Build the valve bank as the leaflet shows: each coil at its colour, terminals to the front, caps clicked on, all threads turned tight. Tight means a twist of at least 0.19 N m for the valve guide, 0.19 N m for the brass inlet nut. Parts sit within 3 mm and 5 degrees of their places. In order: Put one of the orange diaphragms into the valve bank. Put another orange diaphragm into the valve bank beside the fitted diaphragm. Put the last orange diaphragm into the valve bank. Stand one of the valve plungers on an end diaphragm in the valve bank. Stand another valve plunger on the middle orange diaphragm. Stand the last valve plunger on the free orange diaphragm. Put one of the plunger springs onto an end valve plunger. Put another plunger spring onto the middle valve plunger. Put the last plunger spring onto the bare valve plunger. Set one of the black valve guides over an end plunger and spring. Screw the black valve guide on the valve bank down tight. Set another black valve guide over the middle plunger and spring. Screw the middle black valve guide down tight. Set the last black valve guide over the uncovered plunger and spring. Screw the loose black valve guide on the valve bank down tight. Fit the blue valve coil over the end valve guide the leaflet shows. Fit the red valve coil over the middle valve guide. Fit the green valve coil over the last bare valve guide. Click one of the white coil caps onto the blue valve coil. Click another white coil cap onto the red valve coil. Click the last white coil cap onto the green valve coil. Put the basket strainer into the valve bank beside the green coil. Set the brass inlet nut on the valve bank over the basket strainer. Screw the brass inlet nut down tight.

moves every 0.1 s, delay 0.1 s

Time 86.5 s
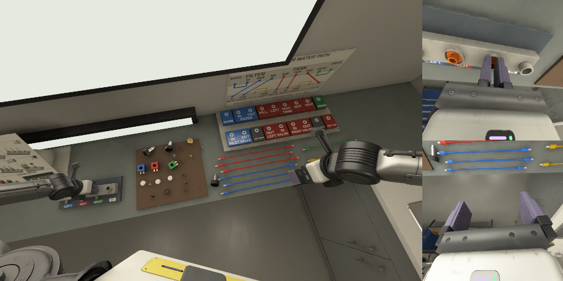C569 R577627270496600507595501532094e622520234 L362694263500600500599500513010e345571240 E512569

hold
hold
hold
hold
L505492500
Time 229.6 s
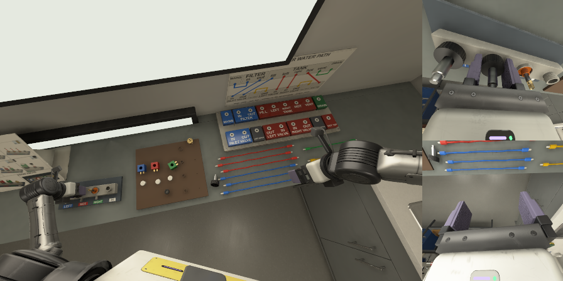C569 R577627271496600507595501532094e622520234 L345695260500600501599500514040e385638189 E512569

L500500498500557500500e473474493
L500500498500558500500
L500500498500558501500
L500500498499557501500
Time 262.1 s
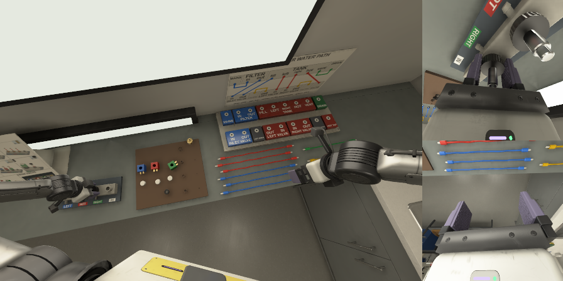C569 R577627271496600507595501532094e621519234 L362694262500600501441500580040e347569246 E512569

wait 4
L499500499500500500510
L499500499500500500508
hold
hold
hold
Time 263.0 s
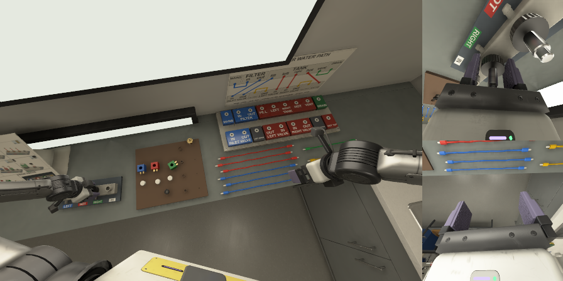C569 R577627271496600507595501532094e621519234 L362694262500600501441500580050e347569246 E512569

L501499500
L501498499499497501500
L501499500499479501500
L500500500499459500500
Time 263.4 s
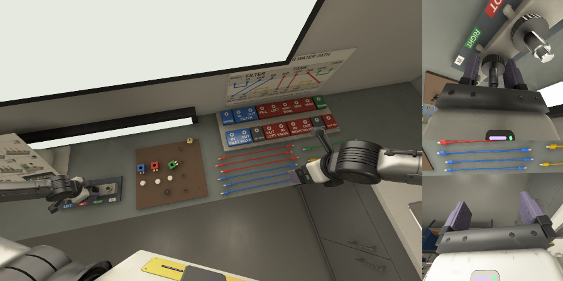C569 R577627271496600507595501532094e622519234 L362694262500600500439500580048e347568246 E512569

L500500499500448499500e496504489
L500500500500445500500
L500500501500444500500
L500500500500445500500
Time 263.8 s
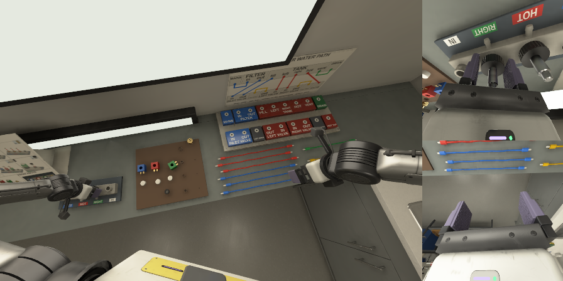C569 R577627271496600507595501532094e622519235 L362694262500600500406500535048e346570242 E512569

L500500500500445500500
L500500500500444500500
L500500500500444500500
L500499500500444500500
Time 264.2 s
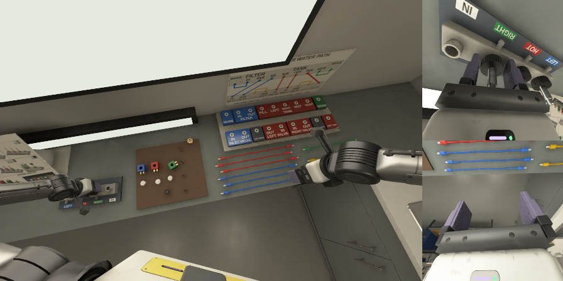C569 R577627271496600507595501532094e622520235 L362694262500600500414500449048e346570241 E512569

L500500501500444500500
L500500500500444500500
L500500500500444500500
L500500500500444500500
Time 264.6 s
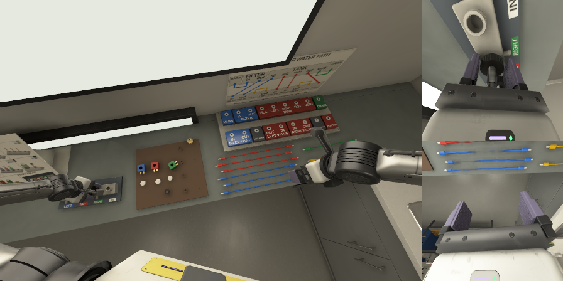C569 R577627271496600507595501532094e622520235 L362694262500600500476500403048e345570241 E512569

L500500500500444500500
L500500499500445500500
L500499500500444500500
L500500500500444500500
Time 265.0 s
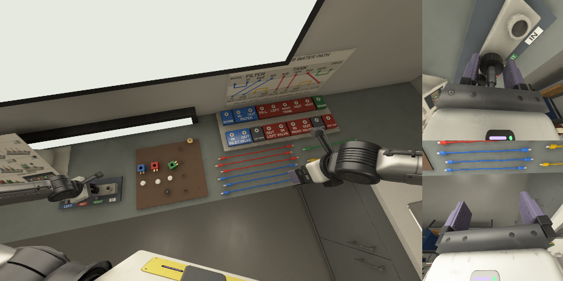C569 R577627271496600507595501532094e622520235 L362694262500600501553500415048e345570241 E512569

L500500500500444500500
L500500500500444500500
L500500500500444500500
L500500500500444500500
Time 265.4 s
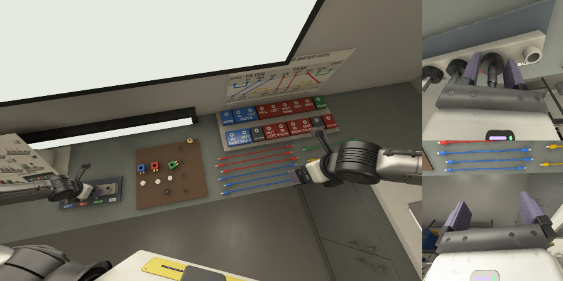C569 R577627271496600507595501532094e622520235 L362694262500600500598501478048e345570241 E512569

L500500500500444500500
L500500500500445500500
L500500500500444500500
L500500500500444500500
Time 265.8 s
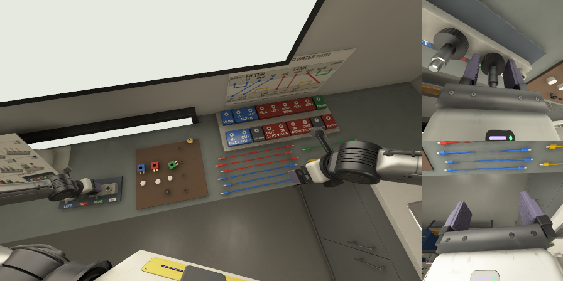C569 R577627271496600507595501532094e622520235 L362694262499600500584501555048e345571241 E512569

L500500500500444500500
L500500500500445500500
L500500500500444500500
L500500500500446500500
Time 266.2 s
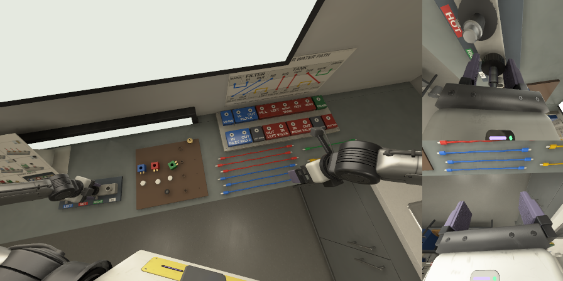C569 R577627271496600507595501532094e622520235 L362694262500600499520501598048e345571241 E512569

L500500499501464500500
L500500500501485500500
L500500500500497500500
L500500500500500500487
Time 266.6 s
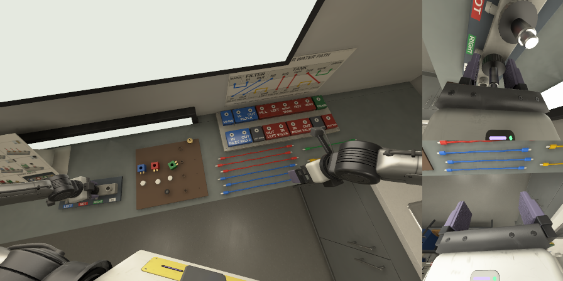C569 R577627271496600507595501532094e622520235 L362694262500600500468500595048e345570241 E512569

L500500500
hold
hold
hold
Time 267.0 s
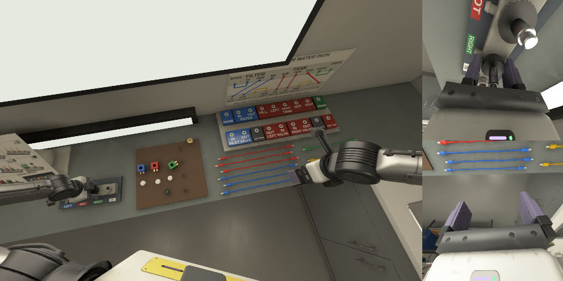C569 R577627271496600507595501532094e622520235 L362694262500600500468500595041e345571241 E512569

hold
L501500499499503500492
L501500499499521500500
L501500498500542500500
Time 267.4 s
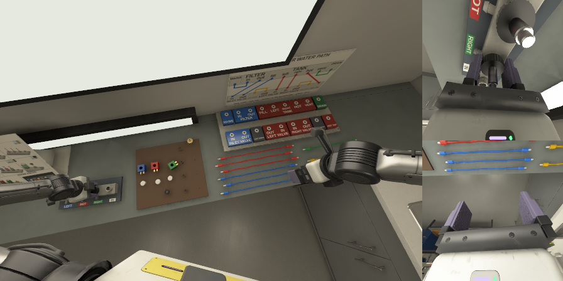C569 R577627271496600507595501532094e622520235 L362694262500600500472500596041e345571241 E512569

L501500498500554500500
L501500498499557500500
L501500498499558500500
L501500498499558500500
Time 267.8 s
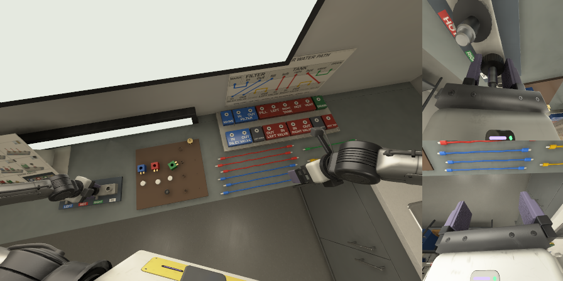C569 R577627271496600507595501532094e622520235 L362694262500600500545500589041e345571240 E512569

L501500498499559500500
L501500498500559500500
L500500498500559500500
L500500498499558501500
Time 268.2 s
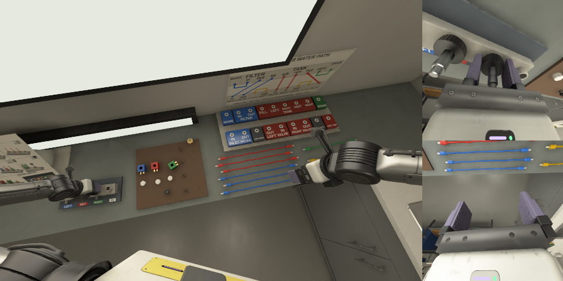C569 R577627271496600507595501532094e622520235 L362694262500600501596500527041e345571240 E512569

L500500498499558501500
L500500498500558500500
L500500498500558500500
L500500498500559501500
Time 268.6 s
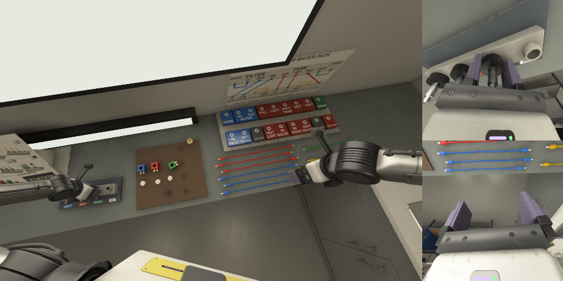C569 R577627271496600507595501532094e622520235 L362694262501600501590500457041e345571240 E512569

L500500498500559501500
L500500498500558501500
L500500498500558501500
L500500498500558500500
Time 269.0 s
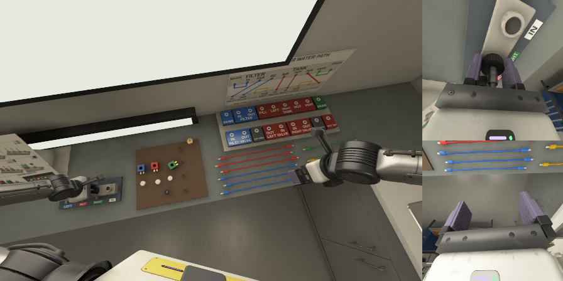C569 R577627271496600507595501532094e622520235 L362694262501600500519500402041e345571240 E512569

L500500498500558500500
L500500498500558500500
L500500498500559500500
L500500499500559500500
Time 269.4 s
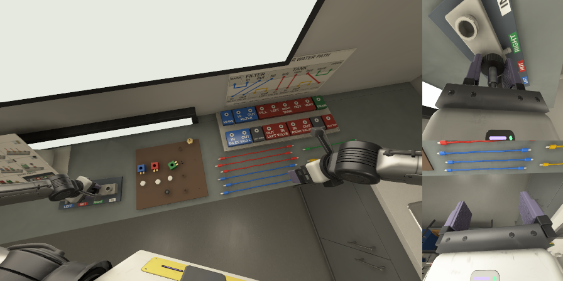C569 R577627271496600507595501532094e622520235 L362694262500600500441500419041e345571240 E512569

L500500499500559500500
L500500499500558500500
L500500499500558500500
L500500499500558500500
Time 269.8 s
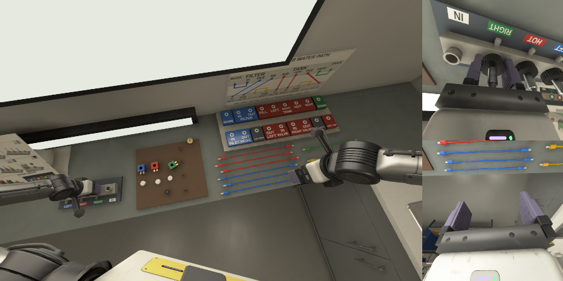C569 R577627271496600507595501532094e622520235 L362694262500600500401500488041e345571240 E512569

L500500499500558500500
L500500499500556500500
L500499499500537500500
L500499499500516500500
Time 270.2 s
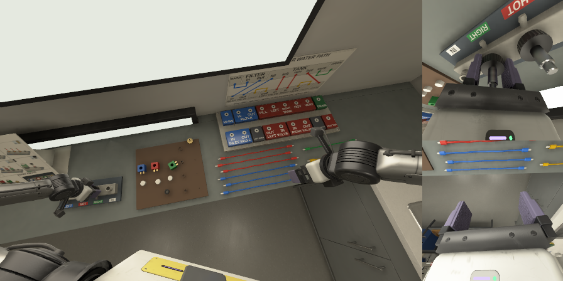C569 R577627271496600507595501532094e622520235 L362694262500600500422500563041e345571240 E512569

hold
hold
L500500499500500500500
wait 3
L500500499500500500500
hold
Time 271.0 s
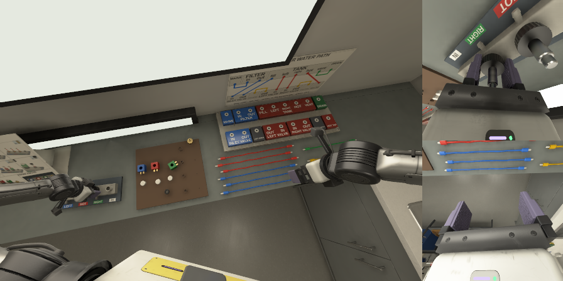C569 R577627271496600507595501532094e622520235 L362694262500600500427500568041e345571240 E512569

hold
hold
hold
L500500499500499500510
L500500499500499500508
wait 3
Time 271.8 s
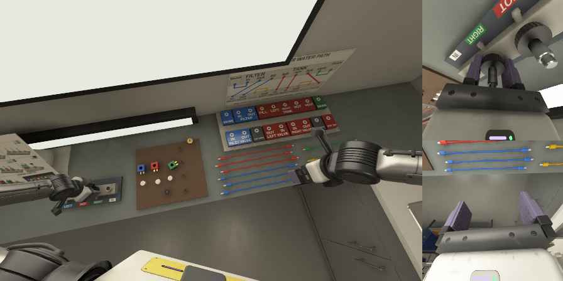C569 R577627271496600507595501532094e622520235 L362694262500600500427500568043e345571240 E512569

hold
L500500501500487500500
L500499500500466500500
L500499500500450500500
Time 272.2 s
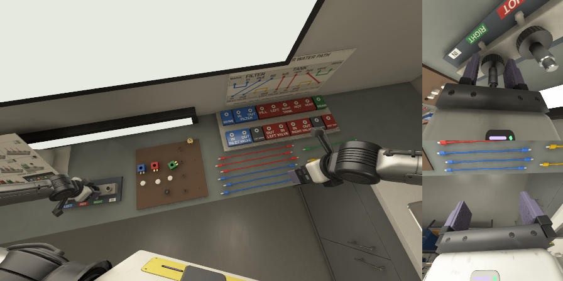C569 R577627271496600507595501532094e622520235 L362694262500600499419500559049e345571240 E512569

L500499500500445500500
L500500500500445500500
L500500500500445500500
L500500500500444500500
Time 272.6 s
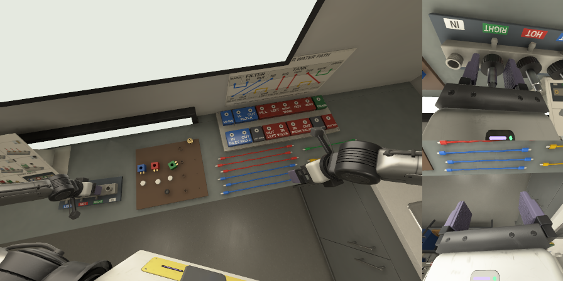C569 R577627271496600507595501532094e622520235 L362694262500600500401500486049e345571240 E512569

L500500500500444500500
L500500500500444500500
L500500500500445500500
L500500500500445500500
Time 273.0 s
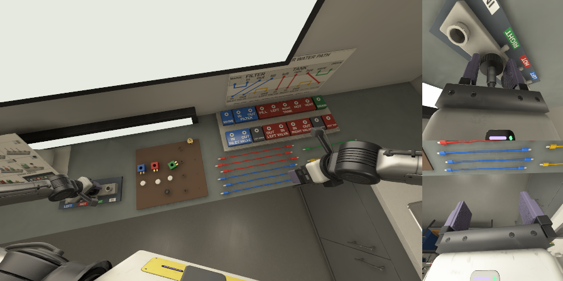C569 R577627271496600507595501532094e622520235 L362694262501600500441500419049e345571240 E512569

L501500500500445500500
L501500500500444500500
L500500500500445500500
L500500500500445500500
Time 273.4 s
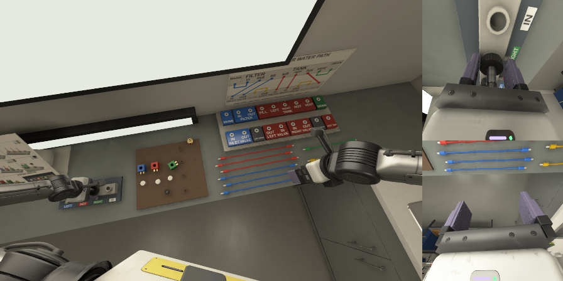C569 R577627271496600507595501532094e622520235 L362694262500600500516500401049e345571240 E512569

L500500500500444500500
L500500500500444500500
L500500500500444500500
L500500500500444500500
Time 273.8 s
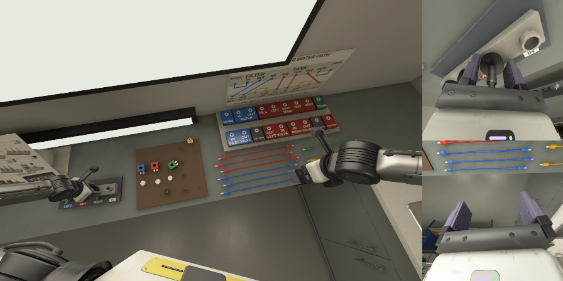C569 R577627271496600507595501532094e622520235 L362694262500600501581500442049e345571240 E512569

L500500500500445500500
L500500500500445500500
L500500500500445500500
L500500500500444500500
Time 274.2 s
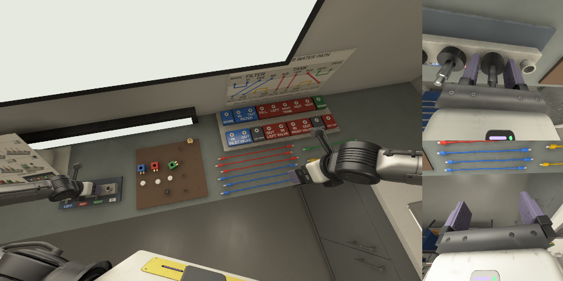C569 R577627271496600507595501532094e622520235 L362694262499600501600500507049e345571240 E512569

L500500500500444500500
L500500500500445500500
L500500500500445500500
L500500500500444500500
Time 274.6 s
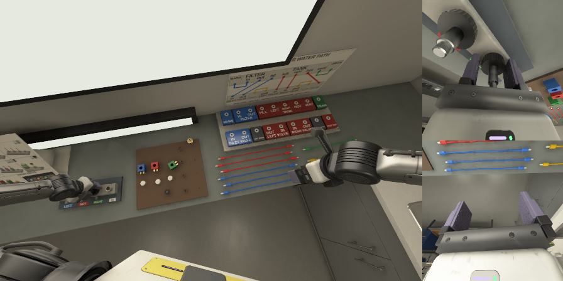C569 R577627271496600507595501532094e622520235 L362694262499600500558501582049e345571240 E512569

L500500500500444500500
L500500499500445500500
L500500499500445500500
L500500500501456500500
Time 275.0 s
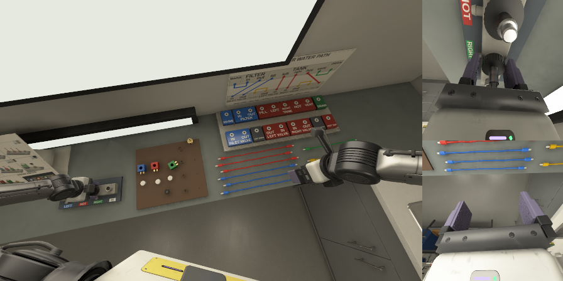C569 R577627271496600507595501532094e622520235 L362694261500600499482501598049e345571240 E512569

L500500501501477500500
hold
hold
L500500500500501500487
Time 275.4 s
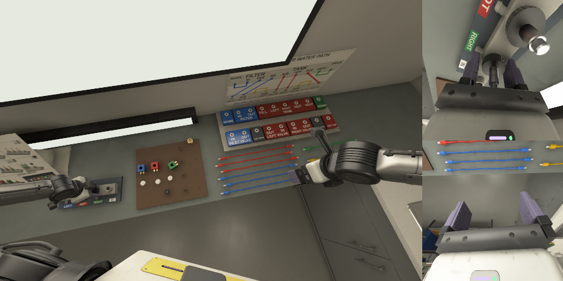C569 R577627271496600507595501532094e622520235 L362694262500600500454500589049e345571240 E512569

hold
hold
hold
hold
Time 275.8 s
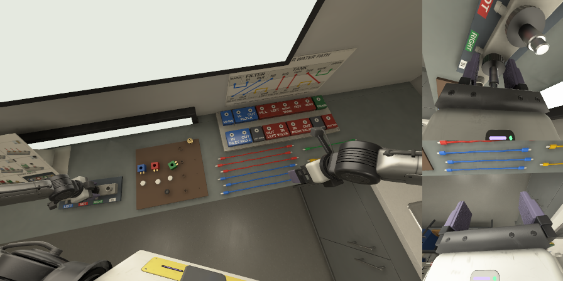C569 R577627271496600507595501532094e622520235 L362694262500600500454500589049e345571240 E512569

hold
L500500498499500500492
hold
L500500498500512500500
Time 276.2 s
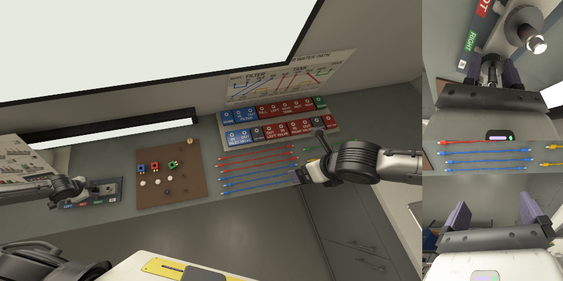C569 R577627271496600507595501532094e622520235 L362694262500600500454500589040e345571240 E512569

L500500498500534500500
L500500498499551500500
L500500498499558500500
L500500498499559500500
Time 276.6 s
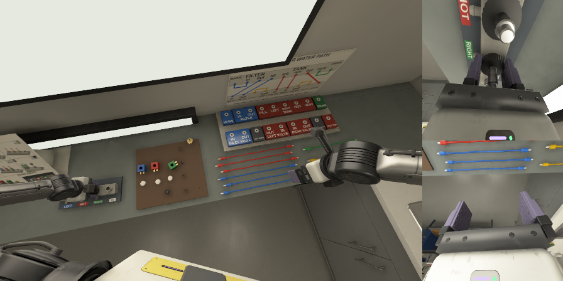C569 R577627271496600507595501532094e622520235 L362694262500600500503500600040e345571240 E512569

L500500498499559500500
L500500498500558500500
L500500498500559500500
L500500498499559501500
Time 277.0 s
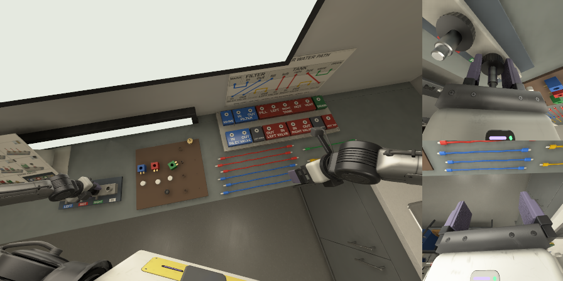C569 R577627271496600507595501532094e622520235 L362694262500600501568500573040e345571240 E512569

L500500498499559501500
L500500498500559500500
L500500498499559500500
L500500498499558501500
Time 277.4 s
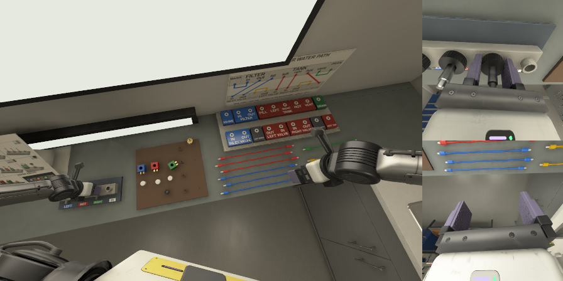C569 R577627271496600507595501532094e622520235 L362694262500600501600500499040e345571240 E512569

L500500498500558501500
L500500498500559500500
L500500498500559500500
L500500498500559501500
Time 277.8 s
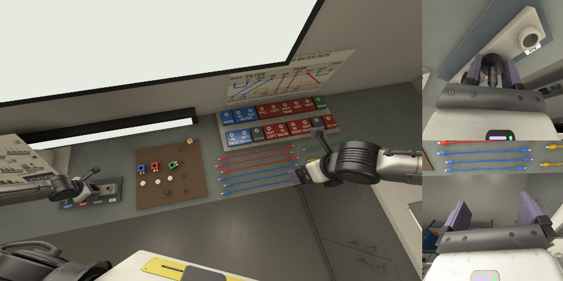C569 R577627271496600507595501532094e622520235 L362695262501600501560500420040e345571240 E512569

L500500498500558501500
L500500498500559500500
L500500498500559500500
L500500498500559500500
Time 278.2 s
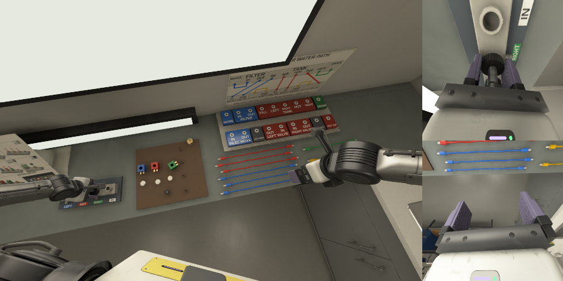C569 R577627271496600507595501532094e622520235 L362695262501600500482500402040e345571240 E512569

L500500498500559500500
L500500498500559500500
L500500498500559500500
L500500498500559500500
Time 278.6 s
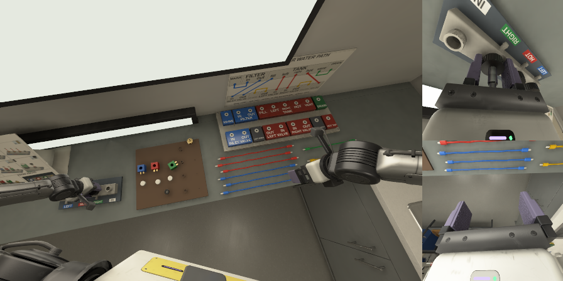C569 R577627271496600507595501532094e622520235 L362695262500600500421500438040e345571240 E512569

L500500498500559500500
L500500498499559500500
L500500498499559500500
L500500498500546500500
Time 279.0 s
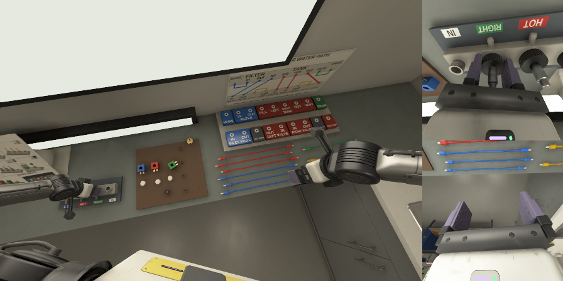C569 R577627271496600507595501532094e622520235 L362695262500600500401500516040e345572240 E512569

L500500498500524500500
hold
hold
L500500498499501500510
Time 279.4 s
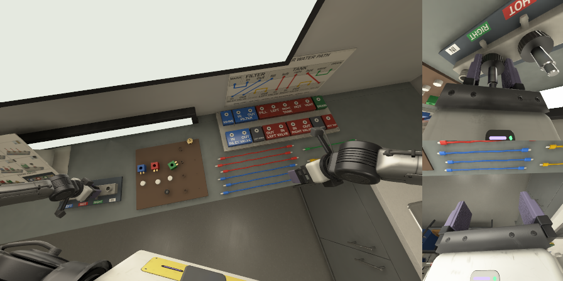C569 R577627271496600507595501532094e622520235 L362695262500600500416500555040e345571240 E512569

L500500498499501500508
hold
hold
L500499501500496500500
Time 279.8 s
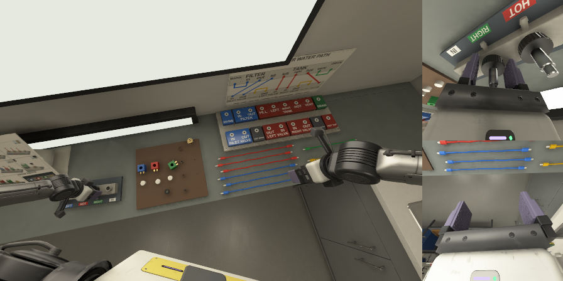C569 R577627271496600507595501532094e622520235 L362695261500600499417500555050e345572240 E512569

L500499501500477500500
L500500500500456500500
L500500500500445500500
L500500500500443500500
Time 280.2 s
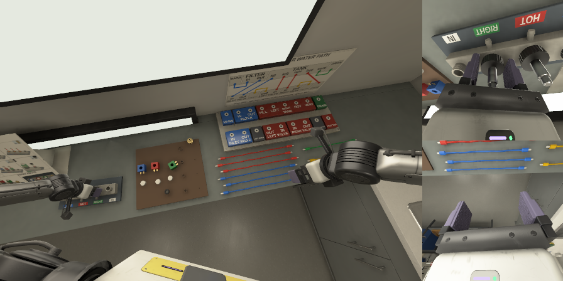C569 R577627271496600507595501532094e622520235 L362695262500600499404500527048e345571240 E512569

L500500500500443500500
L500500500500442500500
L501500500500442500500
L501500500500442500500
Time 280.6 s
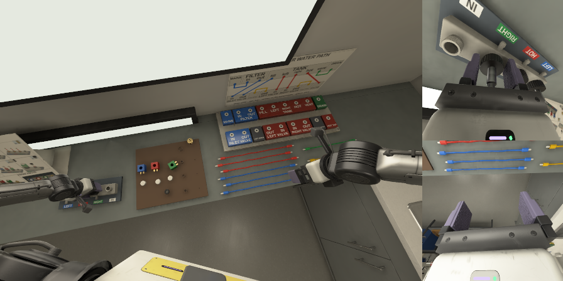C569 R577627271496600507595501532094e622520235 L362695262501600500420500440048e345571240 E512569

L500500500500443500500
L500500500500442500500
L500500500500442500500
L500500500500442500500
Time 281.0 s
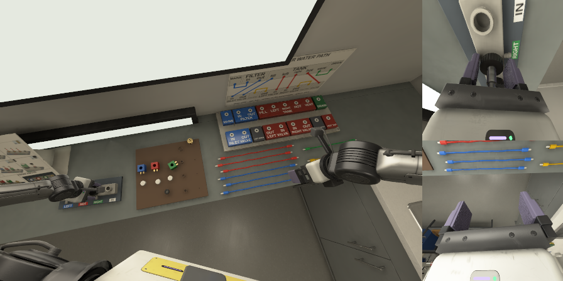C569 R577627271496600507595501532094e622520235 L362695262501600500490501400048e345571240 E512569

L500500500500443500500
L500500500500443500500
L500500500500442500500
L500500500500442500500
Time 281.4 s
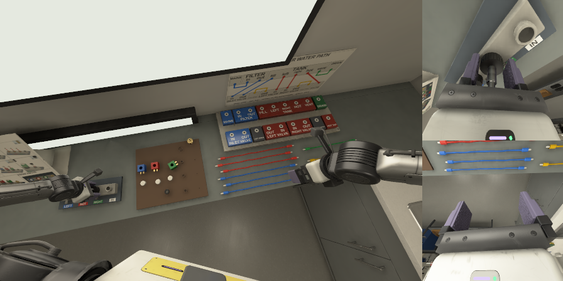C569 R577627271496600507595501532094e622520235 L362695262500600501566501425048e345571240 E512569

L500500500500442500500
L500500500500442500500
L500500500500442500500
L500500500500443500500
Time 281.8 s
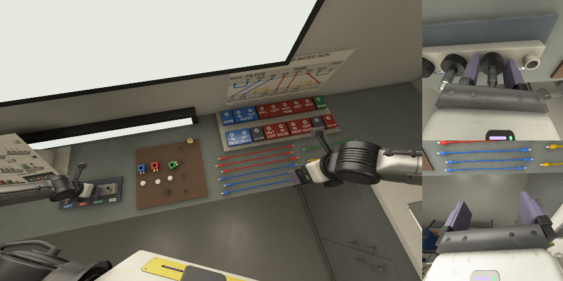C569 R577627271496600507595501532094e622520235 L362695262499600500600501497048e345571240 E512569

L500500500500442500500
L500500500500442500500
L500500500500442500500
L500500500500442500500
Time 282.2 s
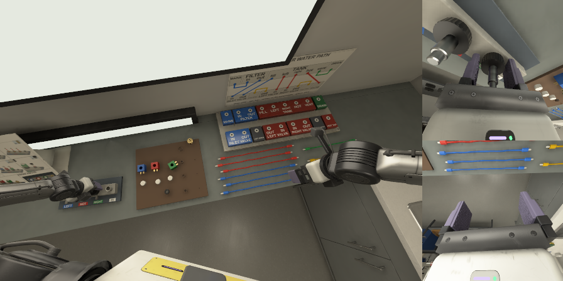C569 R577627271496600507595501532094e622520235 L362695262499600500577501564048e345572240 E512569

L500500500500443500500
L500500500501443500500
L500500499501442500500
L500500499500446500500
